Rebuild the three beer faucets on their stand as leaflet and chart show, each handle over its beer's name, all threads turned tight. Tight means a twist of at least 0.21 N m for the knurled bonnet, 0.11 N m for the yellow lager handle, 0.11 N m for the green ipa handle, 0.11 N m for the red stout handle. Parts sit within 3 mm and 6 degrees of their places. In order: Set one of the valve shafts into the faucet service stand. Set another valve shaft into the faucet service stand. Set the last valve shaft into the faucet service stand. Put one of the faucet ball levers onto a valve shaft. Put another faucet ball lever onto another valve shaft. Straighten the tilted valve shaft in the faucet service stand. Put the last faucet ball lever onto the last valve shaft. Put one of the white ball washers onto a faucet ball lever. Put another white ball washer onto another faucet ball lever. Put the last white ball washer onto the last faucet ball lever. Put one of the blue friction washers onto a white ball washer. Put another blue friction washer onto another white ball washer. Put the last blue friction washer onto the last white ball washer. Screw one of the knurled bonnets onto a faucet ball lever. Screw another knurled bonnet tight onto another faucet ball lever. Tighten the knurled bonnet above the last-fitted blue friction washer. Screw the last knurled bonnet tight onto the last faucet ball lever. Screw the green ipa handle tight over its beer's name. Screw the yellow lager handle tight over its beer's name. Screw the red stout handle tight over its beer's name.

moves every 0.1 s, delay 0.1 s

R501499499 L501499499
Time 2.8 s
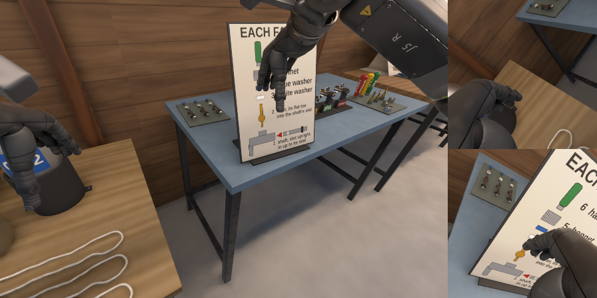C537 R525541352500600500484500599096t515488623i521606624m504606625r487607622l472604602e592531298 L434557305500600500515500401096t515512623i521394624m504394625r487393622l472396602e373537244 E491527

R504497494501499501500 L498498495
R509493488502497502500 L494496488500499500500
R517488477503494503500 L489494476
R524484467505491505500 L485492465500499500500
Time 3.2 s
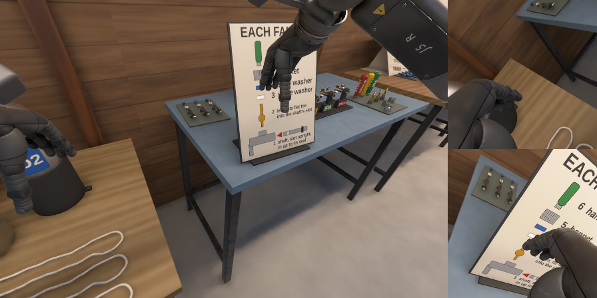C537 R528539349499600501482498598096t515488623i521606624m504606625r487607622l472604602e594531296 L432556302500600500516500401096t515512623i521394624m504394625r487393622l472396602e373537242 E491527

R527480459504492504500 L483493457
R525476456 L484496454
R520472458498502499500 L487500460499501500500
R516470461496507496500e505471481 L490502470
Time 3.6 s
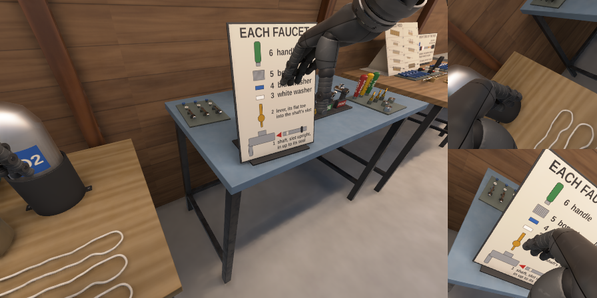C537 R537531334494600506474493596096t515488623i521606624m504606625r487607622l472604602e606533289 L425554286500600500517500401096t515512623i521394624m504394625r487393622l472396602e367541230 E491527

R512472468495508495500e501464479 L493502482500501500500
R510476475496507496500e500468480
R506485484497504498500e499481488
R504493493498502499500
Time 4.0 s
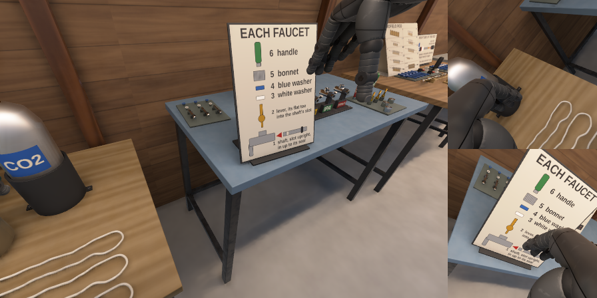C537 R542521322500600501483499599096t515488623i521606624m504606625r487607622l472604602e608522282 L423555280500600501516501401096t515512623i521394624m504394625r487393622l472396602e366544222 E491527

hold
hold
R500499499
hold
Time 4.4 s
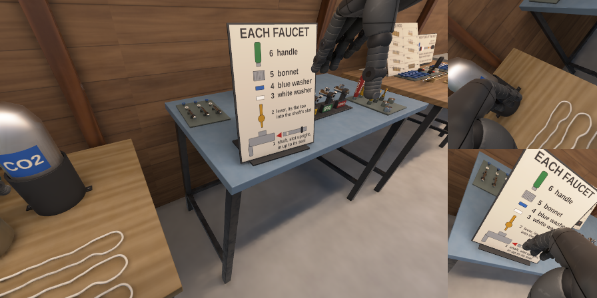C537 R543521321500600500484501599096t515488623i521606624m504606625r487607622l472604602e607520280 L423555280500600500516500401096t515512623i521394624m504394625r487393622l472396602e366544222 E491527

hold
R501498499 L501498498
R501498498
hold
hold
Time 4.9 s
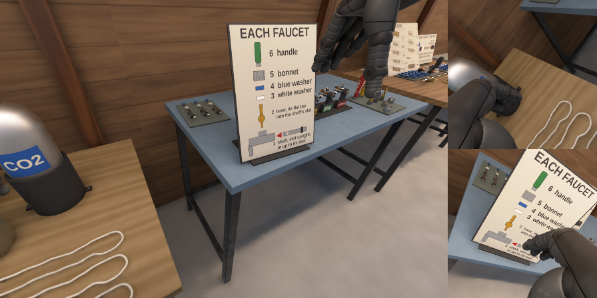C537 R543520321500600500484501599096t515488623i521606624m504606625r487607622l472604602e607519280 L423555280500600500516500401096t515512623i521394624m504394625r487393622l472396602e366544222 E491527

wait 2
R499499500
R497500500500500502500
R495501499500499504500
R492502499499498506500e503502498
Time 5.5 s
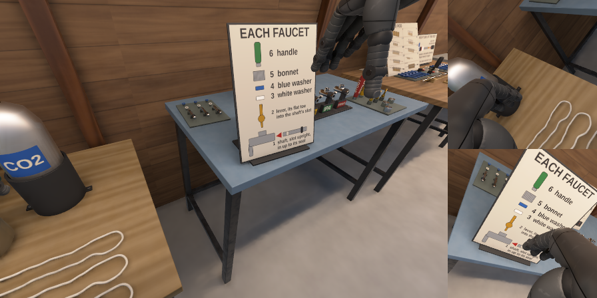C537 R542520321499600500484500599096t515488623i521606624m504606625r487607622l472604602e607519281 L423555280500600500516500401096t515512623i521394624m504394625r487393622l472396602e366544222 E491527

R489503499498497508500e503502498
R486503498498497510500e504503498
R482503497498496512500e504504499
R479503496497496514500e505506499
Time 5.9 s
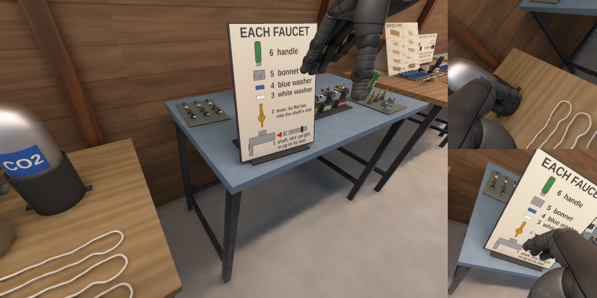C537 R537522321490599497481501598096t515488623i521606624m504606625r487607622l472604602e608520280 L423555280500600500516500401096t515512623i521394624m504394625r487393622l472396602e366543222 E491527

R477503495495495516500e505506499
R475502494494496518500e506507499
R474499492493496521500e507508498
R473497490491496523500e508510498
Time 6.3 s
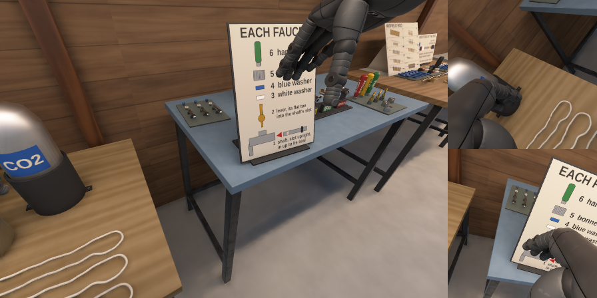C537 R527523319470595490475502597096t515488623i521606624m504606625r487607622l472604602e610522280 L423555280500600500516500401096t515512623i521394624m504394625r487393622l472396602e366543222 E491527

R472494488490496525500e508509497
R473489488488497527500e508509497
R474485487486498529500e509510496
R477481488483499531500e509511496
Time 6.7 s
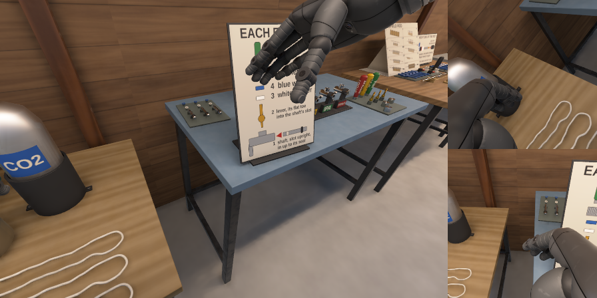C537 R515520314442578476469506595096t515488623i521606624m504606625r487607622l472604602e613526279 L423555280500600500516500401096t515512623i521394624m504394625r487393622l472396602e366544222 E491527

R480476490481500533500e509512496
R485472492479501534500e510513495
R490468496477502535500e510513495
R497465502475503536500e511514494
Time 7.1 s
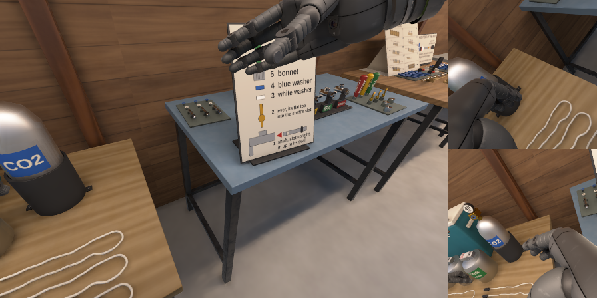C537 R505510310416538461464515592096t515488623i521606624m504606625r487607622l472604602e616530277 L423555280500600500516500401096t515512623i521394624m504394625r487393622l472396602e366543222 E491527

R505463508473504537500e510512493
R513465515471506538500e511514492
R521467523469507539500e510513492
R530472531468508539500e510514492
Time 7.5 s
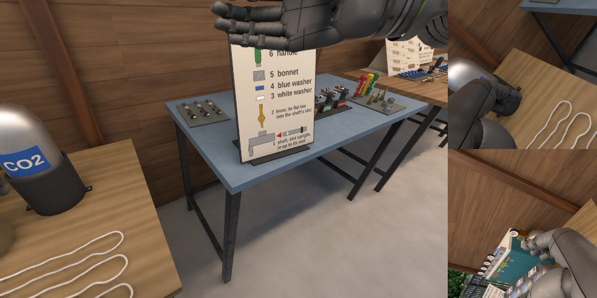C537 R506494313410479463458528586096t515488623i521606624m504606625r487607622l472604602e620535275 L423555280500600500516500401096t515512623i521394624m504394625r487393622l472396602e366544222 E491527

R539477539467510540500
R547486544466511540500
R557495550465513541500
R566506555464515542500
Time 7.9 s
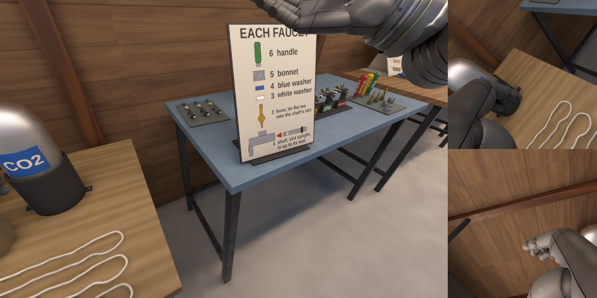C537 R521483329434425496449541576096t515488623i521606624m504606625r487607622l472604602e624540272 L423555280500600500516500401096t515512623i521394624m504394625r487393622l472396602e366544222 E491527

R576516558463518543500
R585527558461520545500
R588534552462521544500
R585538543463520542500
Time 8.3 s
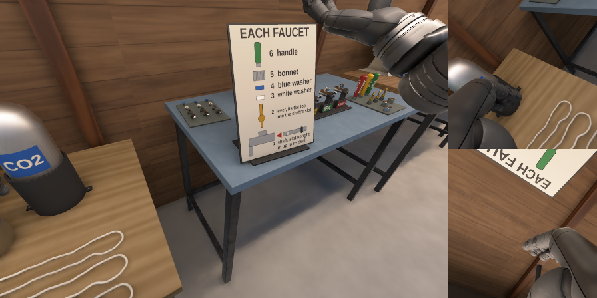C537 R552488354490413549440545566096t515488623i521606624m504606625r487607622l472604602e627543268 L423555280500600500516500401096t515512623i521394624m504394625r487393622l472396602e366544222 E491527

R578539533466519540500
R568538522469518538500e501495496
R559537513472516536500e500494497
R550535506473514535500e499492498
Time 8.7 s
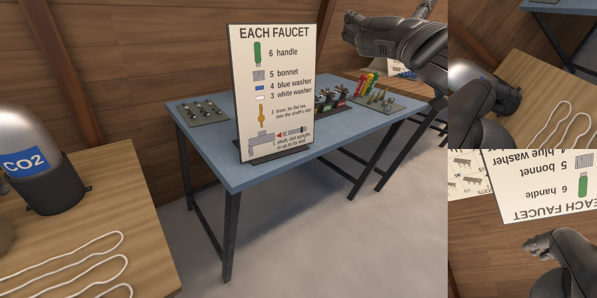C537 R585506370545455577433540562096t515488623i521606624m504606625r487607622l472604602e628543266 L423555280500600500516500401096t515512623i521394624m504394625r487393622l472396602e365544222 E491527

R541534500474513534500e499492498
R532532494475512533500e499493499
R524531489477511533500e499494499 L500499499
R517530486478510533500e499494499
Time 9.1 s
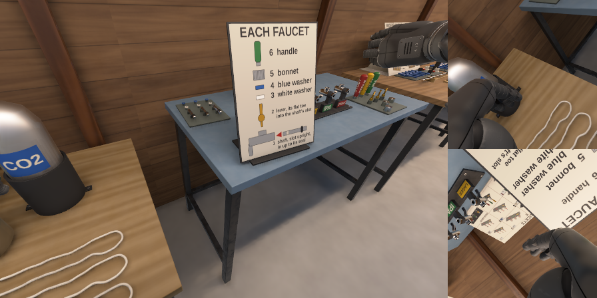C537 R603522370568510573428530562096t515488623i521606624m504606625r487607622l472604602e628540264 L423555280500600500516500401096t515512623i521394624m504394625r487393622l472396602e365543222 E491527

R512526485479511533500e499492497
R507523484480512534500e498491499
R503519484481513534500e498492499
R500516484483515534500e498493500
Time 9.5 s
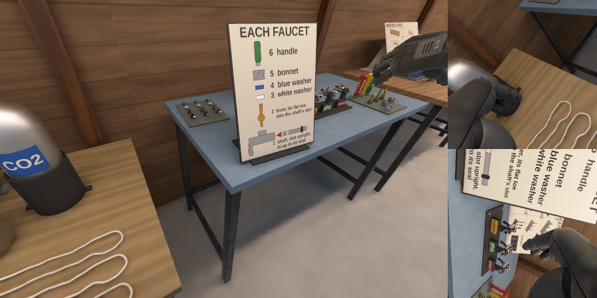C537 R609535364561559553427516566096t515488623i521606624m504606625r487607622l472604602e627538264 L423555280500600500516500401096t515512623i521394624m504394625r487393622l472396602e365543222 E491527

R499512485484517533500e497492502
R499507488485518530500e497492501
R499504491487518526500e497493501
R499501493489517522500e497493501
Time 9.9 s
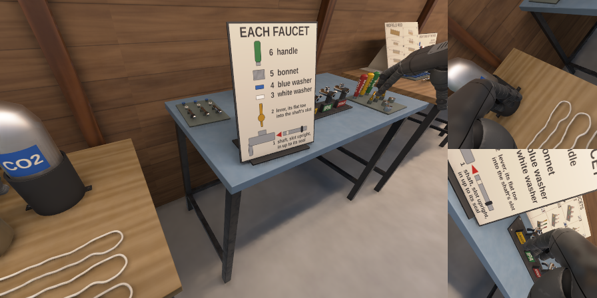C537 R608542357535590525439502579096t515488623i521606624m504606625r487607622l472604602e626535264 L423555280500600500516500401096t515512623i521394624m504394625r487393622l472396602e365543222 E491527

R500501494491515519500e498495501
R500499496493513516500e498495500
R500498496494511513500
R499498497495509510500
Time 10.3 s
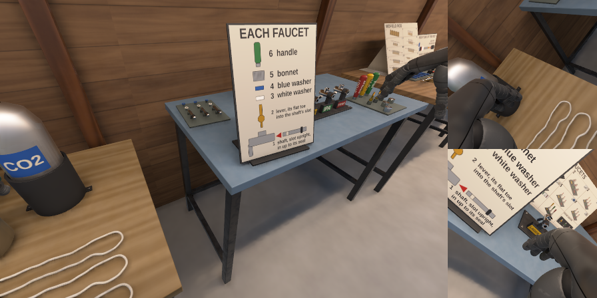C537 R607544355512599507457499590096t515488623i521606624m504606625r487607622l472604602e626533264 L423555280500600500516500401096t515512623i521394624m504394625r487393622l472396602e365543222 E491527

R499497498496506507500
R500498498498504505500
R500498498499503503500
hold
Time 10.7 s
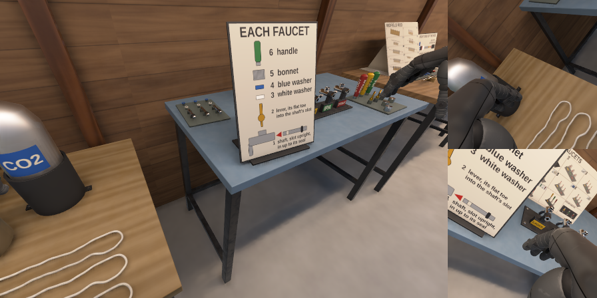C537 R606543354501600500466500594096t515488623i521606624m504606625r487607622l472604602e625532264 L423555280500600500516500401096t515512623i521394624m504394625r487393622l472396602e365543222 E491527

hold
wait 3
R499499500
hold
hold
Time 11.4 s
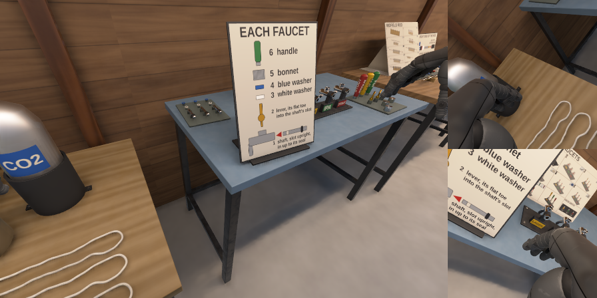C537 R606543353500600500468500595096t515488623i521606624m504606625r487607622l472604602e625532264 L423555280500600500516500401096t515512623i521394624m504394625r487393622l472396602e365543222 E491527

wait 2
Ri499500500m500491500r500498500
Ri497500500m500470494r500475500l501490505
Ri495500500m501448474r501445484l504460505
Rm502451454r502442458l507438483
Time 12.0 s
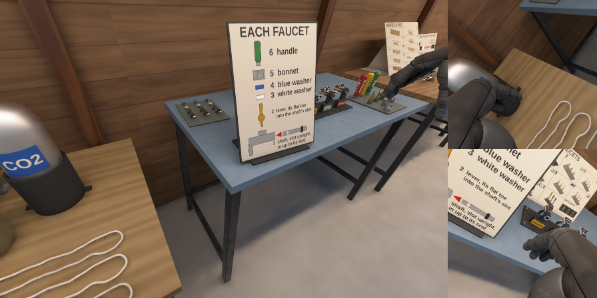C537 R606543354500600500468500595096t515488623i520606624m504593624r487598622l472602604e625532264 L423555280500600500516500401096t515512623i521394624m504394625r487393622l472396602e365543222 E491527

Ri497500500m502472458r502465448l506450456
Rm501492477r501490464l503478457
Rl500499478
Rm500500498r500500496l500501494
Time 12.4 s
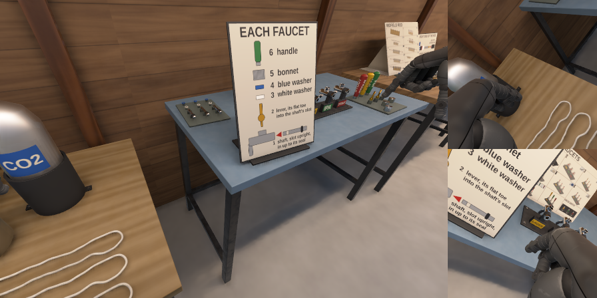C537 R606543354500600500468500595071t515488623i515605624m506544576r490541570l479537568e625532264 L423555280500600500516500401096t515512623i521394624m504394625r487393622l472396602e365543222 E491527

R499497499l501500498 L499498499
R499490498l501500498e500505507 L500492498e501498506
R499480497501500500500e499508514 L500483497e502495511
R501475497l500500498e496506516 L500476498e502491514
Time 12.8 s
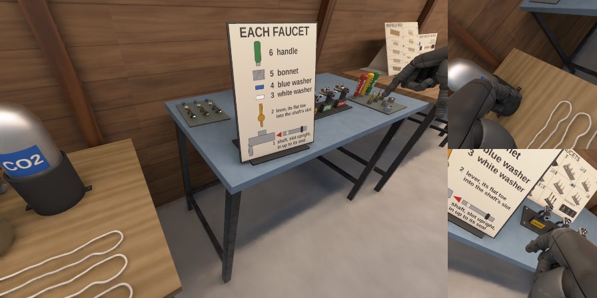C537 R606542354500600500468500595072t515488623i515605624m506544574r490540566l479538562e625533266 L423554280500600500516500401096t515512623i521394624m504394625r487393622l472396602e365544223 E491527

R501478498e492505519 L499477499e504493516
R499483500l500500499e490504519 L499483500
L499491501
hold
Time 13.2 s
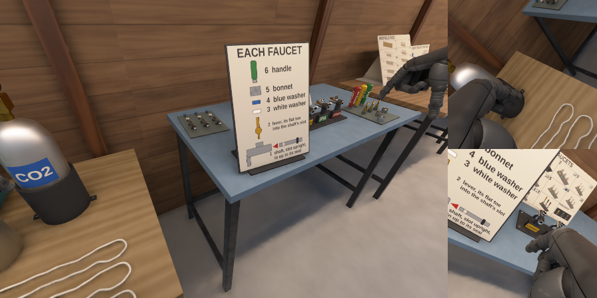C535 R605541358499600501468499595072t515488623i515605624m506544574r490540566l479538560e621543277 L423553284500600500516500401096t515512623i521394624m504394625r487393622l472396602e366548233 E491527

L500499499
hold
hold
hold
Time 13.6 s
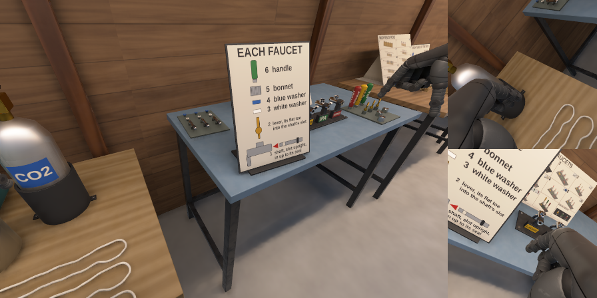C535 R605541358500600501468499595072t515488623i515605624m506544574r490540566l479538560e621543278 L423552284500600500516500401096t515512623i521394624m504394625r487393622l472396602e366548233 E491527

hold
hold
R500498499
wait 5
B500499500
B502496502
B505490506
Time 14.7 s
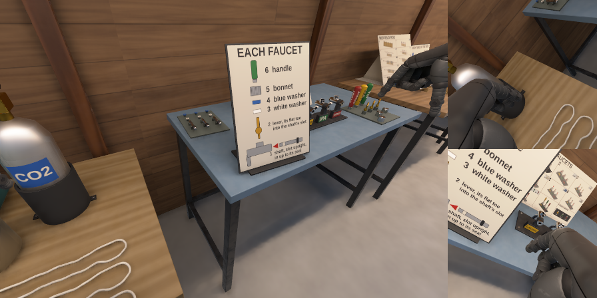C535 R606540358500600501468499595072t515488623i515605624m506544574r490540566l479538560e621543278 L423552284500600500516500401096t515512623i521394624m504394625r487393622l472396602e366548233 E491527

B508483511
B511477515
B514471518
B518464522
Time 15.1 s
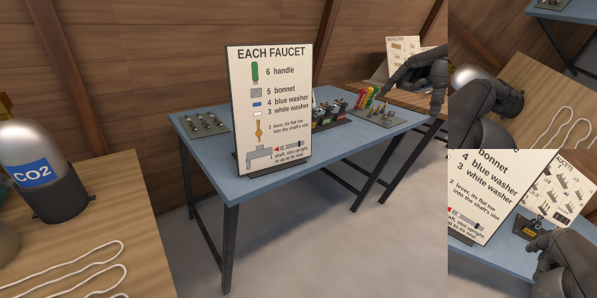C535 R606540358500600501468499595072t515488623i515605624m506544574r490540566l479538560e621543276 L423552284500600500516500401096t515512623i521394624m504394625r487393622l472396602e365548234 E491527

B521459525
B523454529
B525450531
B528445535
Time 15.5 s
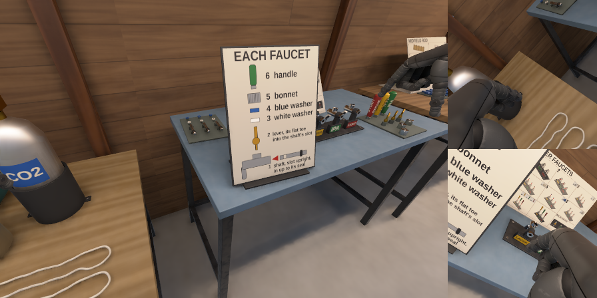C535 R606540358500600501468499595072t515488623i515605624m506544574r490540566l479538560e620543275 L423553284500600500516500401096t515512623i521394624m504394625r487393622l472396602e364548234 E491527

B529442536
B531438539
B533436540
B534433542
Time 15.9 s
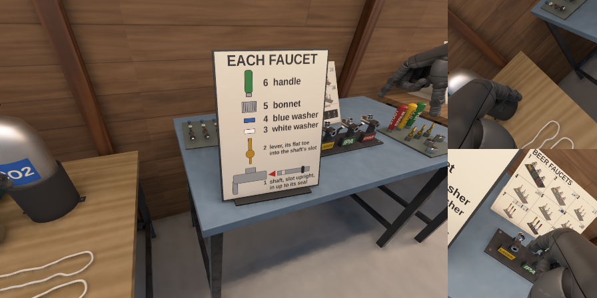C535 R606540358500600501468499595072t515488623i515605624m506544574r490540566l479538560e619543274 L423552284500600500516500401096t515512623i521394624m504394625r487393622l472396602e364548234 E491527

B534433542
B535432543
B535432542
B535432542
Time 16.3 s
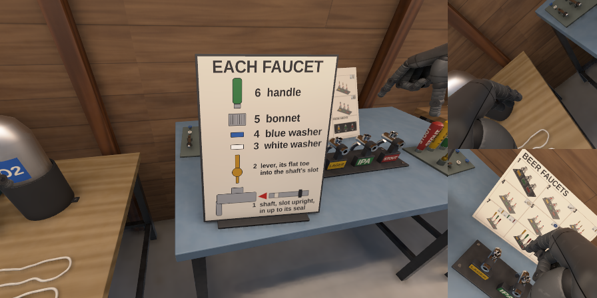C535 R605540358500600501468499595072t515488623i515605624m506544574r490540566l479538560e619543274 L423552284500600500516500401096t515512623i521394624m504394625r487393622l472396602e363548233 E491527

B534434541
B533436540
B531438539
B530441537
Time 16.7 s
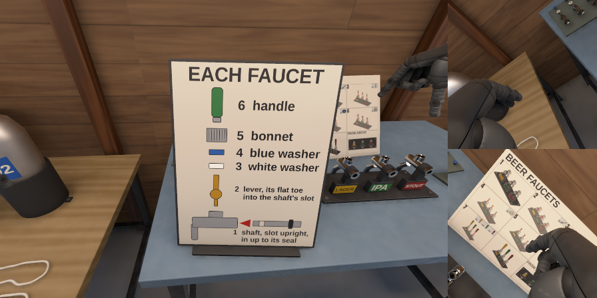C535 R605540358500600501468499595072t515488623i515605624m506544574r490540566l479538560e619543274 L423552284500600500516500401096t515512623i521394624m504394625r487393622l472396602e363548233 E491527

B528446534
B526449532
B523453529
B521458526
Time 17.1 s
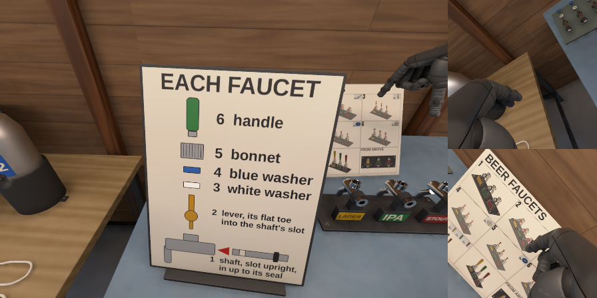C535 R605540358500600501468499595072t515488623i515605624m506544574r490540566l479538560e619542275 L423552284500600500516500401096t515512623i521394624m504394625r487393622l472396602e364548233 E491527

B518463523
B515470519
B512476515
B508483511
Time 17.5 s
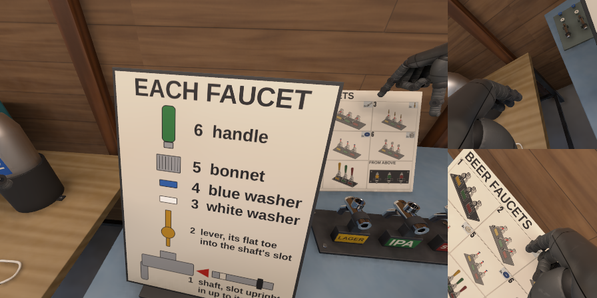C535 R605541358500600501468499595072t515488623i515605624m506544574r490540566l479538560e619542276 L422552284500600500516500401096t515512623i521394624m504394625r487393622l472396602e364548232 E491527

B505489506
hold
hold
hold
